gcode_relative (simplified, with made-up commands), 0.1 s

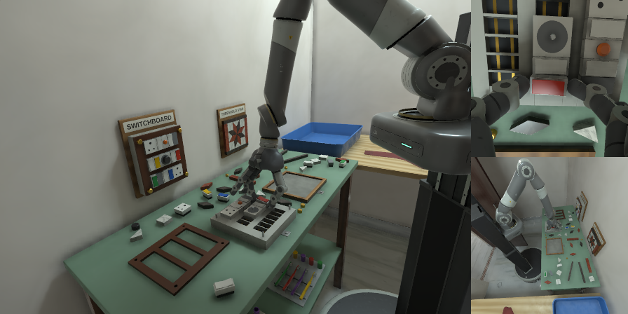R 467 -130 881, 15 15 -98, 78 -62 3, 45, tips 0 -37 176, 30 107 171, 0 32 177, -30 99 175. Base. Camera 532 602 1291, 2 -94 -33, -100 0 -8

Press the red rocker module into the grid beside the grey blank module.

G91 G1 X0.6 Y0.0 Z3.1 A0.0 B0.0 C0.0 S48.3
M100 (ring) 0.0 -1.8 1.1
